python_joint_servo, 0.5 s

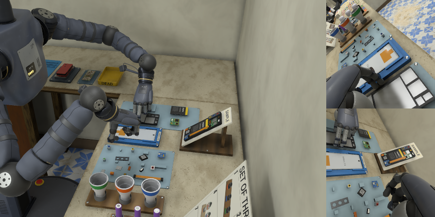R joints 36 38 -20 117 62 -92 -2, 499 -188 945, 0 0 -100, 71 71 0, 28, tips 16 17 107, 16 77 107, 6 44 74, -10 40 66, -21 39 59. L joints 61 45 -73 97 96 -62 -48, 489 116 828, 0 0 -100, 1 100 0, 67, tips 15 -6 125, 24 -88 125, 7 -88 126, -10 -40 66, -22 -39 60. Torso joints 651. Base. Camera 714 -1049 1644, -9 83 -55, 99 13 3
right.servo_j([0.635, 0.670, -0.343, 2.045, 1.081, -1.613, -0.043])
right.gripper.move(0.028)
right.move_thumb(0.016, 0.017, 0.107)
right.move_index(0.016, 0.077, 0.107)
right.move_middle(0.006, 0.044, 0.074)
right.move_ring(-0.010, 0.040, 0.066)
right.move_little(-0.021, 0.039, 0.059)
left.servo_j([1.068, 0.780, -1.270, 1.694, 1.682, -1.080, -0.842])
left.gripper.move(0.067)
left.move_thumb(0.015, -0.006, 0.125)
left.move_index(0.024, -0.088, 0.125)
left.move_middle(0.007, -0.088, 0.126)
left.move_ring(-0.010, -0.040, 0.066)
left.move_little(-0.022, -0.039, 0.060)
torso.move(0.651)
base.move(0.000, 0.000, 0.000)

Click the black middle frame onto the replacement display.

right.move_middle(0.006, 0.044, 0.075)
right.move_little(-0.021, 0.039, 0.060)
left.servo_j([1.082, 0.784, -1.290, 1.693, 1.692, -1.069, -0.844])
left.gripper.move(0.058)
left.move_thumb(0.015, -0.013, 0.124)
left.move_index(0.024, -0.083, 0.125)
left.move_middle(0.007, -0.084, 0.126)
left.move_ring(-0.010, -0.040, 0.065)
left.move_little(-0.021, -0.039, 0.059)
